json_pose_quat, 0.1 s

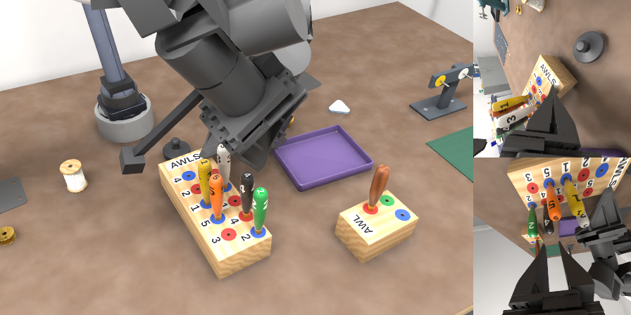R 329 50 154, 2 57 -82, -100 6 2, 25. L 194 60 55, 19 -71 -68, -25 63 -73, 0. Camera 632 -168 504, -61 40 -69, 54 84 0
{"right": {"position": [0.329, 0.050, 0.154], "rotation": [0.214, -0.653, 0.695, 0.212], "gripper": 0.025}, "left": {"position": [0.194, 0.060, 0.055], "rotation": [0.036, -0.155, 0.903, -0.399], "gripper": 0.000}}

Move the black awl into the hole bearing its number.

{"right": {"position": [0.329, 0.050, 0.151], "rotation": [0.214, -0.654, 0.694, 0.213]}}
